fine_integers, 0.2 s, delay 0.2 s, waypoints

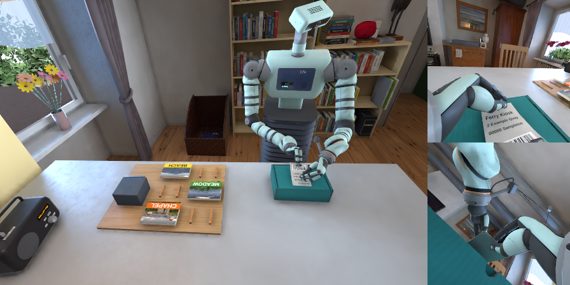R 531 41 853, 93 15 -34, 34 5 94, 0, tips 13 35 104, 18 43 104, 3 44 105. L 609 54 855, 21 -79 -57, -98 -20 -7, 0, tips 12 -36 105, 18 -43 106, 3 -42 105. Base. Camera 1301 -84 1494, -77 -27 -57, -28 96 -8
53071,4114,85293,13642,15977,11197,0,1256,3538,10380,1807,4275,10447,333,4381,10463,60903,5375,85538,18311,-15480,10196,0,1195,-3576,10457,1825,-4289,10574,304,-4238,10547,0,0,0

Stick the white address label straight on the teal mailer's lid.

53077,4113,85321,13577,16042,11258,0,1666,5332,9585,1645,3090,9859,402,3749,10119,60903,5406,84966,18342,-15407,10151,0,1293,-3970,10364,1777,-4009,10514,320,-4202,10492,-12,51,0
